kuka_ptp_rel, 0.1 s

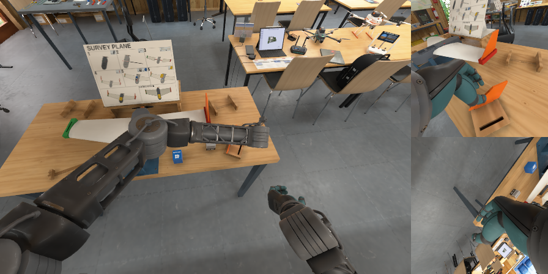R joints 36 36 -51 131 24 -97 -60, 478 -138 192, 75 -45 -48, 0 73 -69, 33, tips 15 23 124, 21 71 126, 4 71 126, -12 71 121. L joints 77 15 -95 68 45 -101 158, 659 157 110, 40 4 -91, 10 -100 0, 24, tips 15 -27 124, 23 -66 126, 7 -66 125, -10 -40 66. Torso joints 426. Base. Head 31 55. Camera 222 38 719, 49 30 -82, 52 -85 0

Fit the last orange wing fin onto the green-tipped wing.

R: PTP_REL {A1 -0.03, A2 0.04, A3 0.00, A4 0.05, A5 0.00, A6 -0.01, A7 0.01}
R: GRIP(33.6)
L: PTP_REL {A1 -0.28, A2 -0.31, A3 0.02, A4 -0.36, A5 -0.33, A6 -0.05, A7 1.00}
L: GRIP(24.0)
